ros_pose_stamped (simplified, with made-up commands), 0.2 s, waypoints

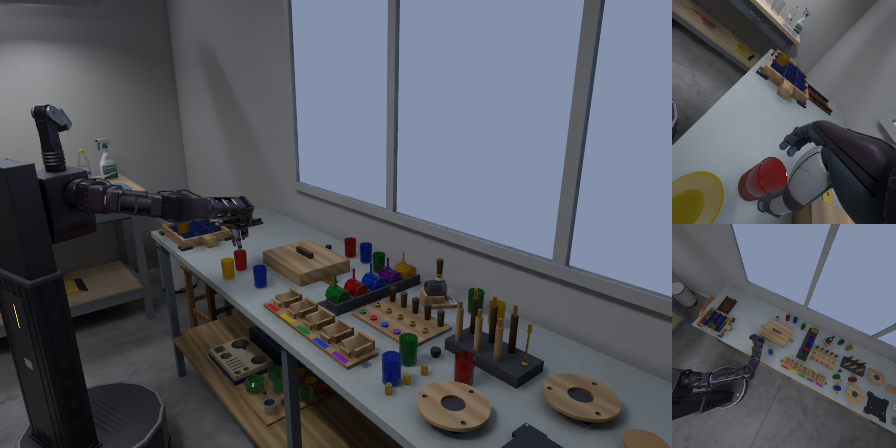R 459 -395 95, 0 0 -100, 58 82 0, 58, tips 13 4 105, 20 75 105, 5 75 105, -8 33 56, -18 32 50. Base. Camera -758 -1655 732, 79 53 -31, 55 -83 -2
pose: {position: {x: 0.4589, y: -0.3947, z: 0.0946}, orientation: {x: -0.303, y: -0.953, z: 0.001, w: 0.000}}
gripper: {position: 0.0585}
thumb: {thumb_x: 0.0130, thumb_y: 0.0037, thumb_z: 0.1047}
index: {index_x: 0.0203, index_y: 0.0745, index_z: 0.1049}
middle: {middle_x: 0.0048, middle_y: 0.0750, middle_z: 0.1050}
ring: {ring_x: -0.0081, ring_y: 0.0335, ring_z: 0.0557}
little: {little_x: -0.0178, little_y: 0.0325, little_z: 0.0500}
base: {forward: 0.0000, left: 0.0000, turn_left: 0.000}

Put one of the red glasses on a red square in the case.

pose: {position: {x: 0.4629, y: -0.3969, z: 0.0834}, orientation: {x: -0.303, y: -0.953, z: 0.001, w: 0.000}}
gripper: {position: 0.0621}
thumb: {thumb_x: 0.0130, thumb_y: 0.0017, thumb_z: 0.1037}
index: {index_x: 0.0203, index_y: 0.0765, index_z: 0.1049}
middle: {middle_x: 0.0057, middle_y: 0.0770, middle_z: 0.1050}
ring: {ring_x: -0.0082, ring_y: 0.0335, ring_z: 0.0559}
little: {little_x: -0.0173, little_y: 0.0325, little_z: 0.0494}
base: {forward: -0.0001, left: 0.0000, turn_left: 0.000}
